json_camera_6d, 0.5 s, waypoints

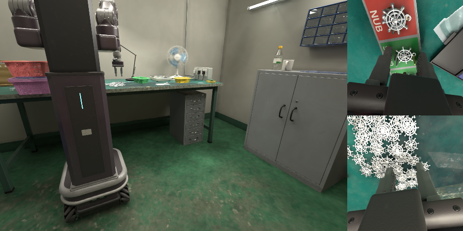R -504 -374 1457, -2 95 32, 98 -5 21, 38. L -817 -294 1379, -2 95 31, -8 -31 95, 45. Base. Camera 963, 2 -95 -32
{"right": {"position": [-0.504, -0.374, 1.457], "rotation": [-0.219, -0.313, 0.924, 0.975, -0.053, 0.214], "gripper": 0.038}, "left": {"position": [-0.817, -0.294, 1.379], "rotation": [-0.996, 0.011, -0.085, -0.084, -0.311, 0.947], "gripper": 0.045}, "base": [0.000, 0.000, 0.000]}

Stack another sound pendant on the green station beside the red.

{"right": {"position": [-0.504, -0.374, 1.458], "rotation": [-0.219, -0.314, 0.924, 0.975, -0.053, 0.214], "gripper": 0.038}, "left": {"position": [-0.816, -0.303, 1.376], "rotation": [-0.996, 0.011, -0.085, -0.084, -0.311, 0.947], "gripper": 0.042}, "base": [0.000, 0.000, 0.000]}
